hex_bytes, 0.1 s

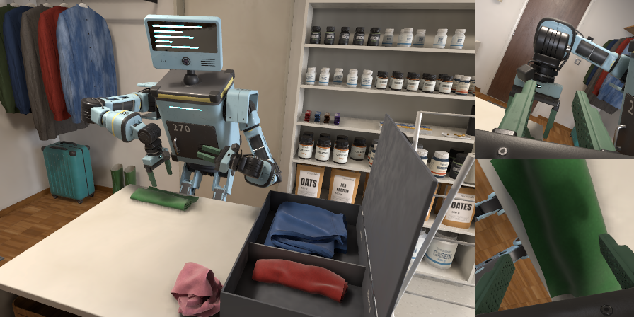R -308 555 1231, 16 98 13, -47 19 -86, 91. L -123 403 1157, -95 -19 26, 31 -25 92, 40. Base. Camera 1467, 1 35 94, 100 -4 0

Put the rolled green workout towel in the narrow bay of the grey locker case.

80983B7EE75C7AD7692507FB81F7F87CA7CE8E7A36800800800
